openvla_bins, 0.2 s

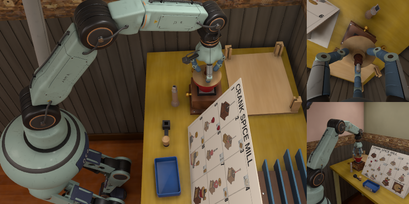R 192 -107 1241, 8 58 81, 1 -81 58, 51, tips 0 -33 146, 29 17 146, -29 17 146. Base. Camera 1925, -8 -58 -81

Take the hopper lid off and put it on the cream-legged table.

128 128 128 128 128 128 75 128 132 128 125 126 128 131 126 128 128 128 128
